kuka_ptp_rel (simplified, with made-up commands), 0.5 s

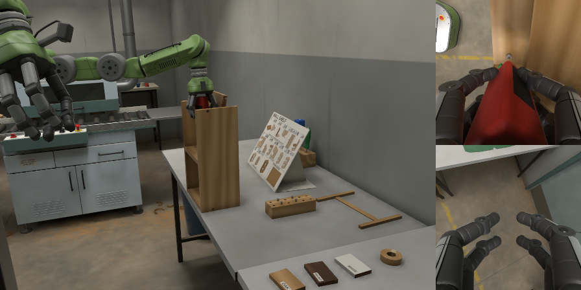R joints 35 26 76 31 46 -129 96, 577 -546 523, 41 -29 -87, 2 -95 33, 21, tips 19 -19 147, 18 19 147, -18 19 147, -18 -18 147. L joints 9 59 20 28 53 -131 -117, 707 268 361, 5 -8 -100, 92 38 2, 22, tips 20 17 144, 18 -20 145, -18 -16 144, -18 15 144. Torso joints 818. Base. Camera 872 -1066 640, -8 96 -28, 100 7 -4

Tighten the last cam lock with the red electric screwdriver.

R: PTP_REL {A1 0.03, A2 -0.07, A3 0.09, A4 0.02, A5 0.05, A6 -0.05, A7 0.02}
L: PTP_REL {A1 -0.02, A2 -0.37, A3 0.43, A4 0.12, A5 0.19, A6 -0.28, A7 0.22}
L: GRIP(6.6)
